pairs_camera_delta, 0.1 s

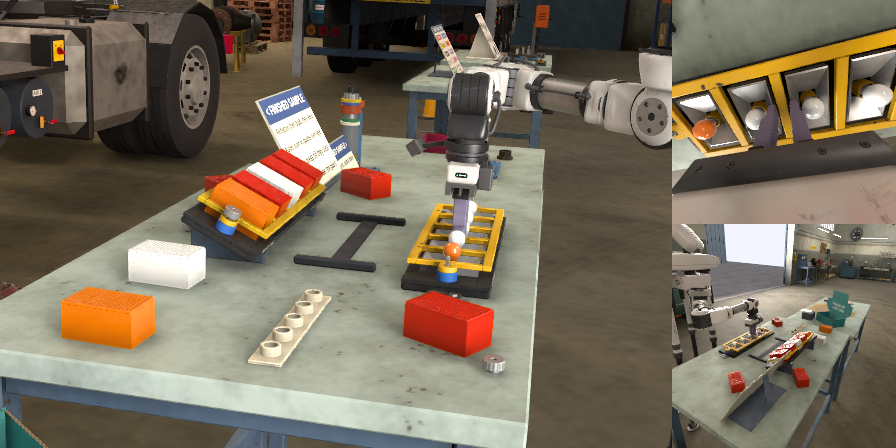R 200 15 1487, -5 97 26, 22 -24 94, 18. Base. Camera 427, 4 -97 -25

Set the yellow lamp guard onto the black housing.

position x=+0 y=+1 z=+0 rotation rx=+0.1 ry=+0.0 rz=+0.0 grip=+6 | base forward=+0 left=+0 turn_left=+0.0
